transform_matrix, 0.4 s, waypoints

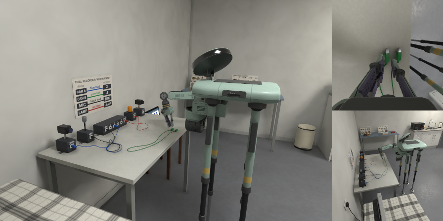R 489 -223 51, -29 4 -96, -95 12 29, 19. Base. Camera -99 1306 598, 37 -89 -25, -92 -39 2
matrix: -0.127 -0.950 -0.286 0.489 -0.992 0.122 0.036 -0.223 0.000 0.288 -0.957 0.051; gripper: 0.019
base: 0.000 0.000 0.000

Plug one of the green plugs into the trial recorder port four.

matrix: -0.133 -0.905 -0.404 0.494 -0.991 0.121 0.055 -0.217 -0.001 0.407 -0.913 0.029
